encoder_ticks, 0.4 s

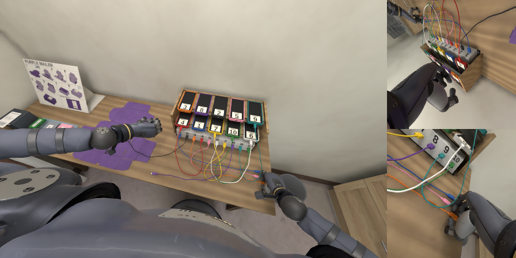R joints -16 59 -36 120 -10 -45 71, 349 -284 -4, 7 0 -100, 100 2 7, 9, tips 17 30 105, 18 65 108, 6 43 74, -10 40 66, -21 39 59. L joints 45 92 -84 137 -21 -20 -10, 438 285 226, 95 13 -27, 0 91 42, 6, tips 18 -32 107, 18 -62 108, 6 -43 74, -10 -40 66, -21 -39 60. Torso joints 790. Base. Head 14 55. Camera 120 18 690, 56 14 -82, 24 -97 0
1863,2725,1636,3411,1939,1533,2861,9,17,30,105,18,65,108,6,43,74,-10,40,66,-21,39,59,2559,3090,1087,3609,1807,1816,1932,6,18,-32,107,18,-62,108,6,-43,74,-10,-40,66,-21,-39,60,790,0,0,2048,2205,2674

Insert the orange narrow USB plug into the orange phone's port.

1863,2723,1636,3407,1937,1535,2861,1,17,34,106,19,57,108,6,43,74,-10,41,65,-21,39,60,2559,3089,1088,3608,1813,1816,1927,6,18,-31,107,18,-62,108,6,-43,74,-10,-40,66,-21,-39,60,790,0,0,2048,2207,2673
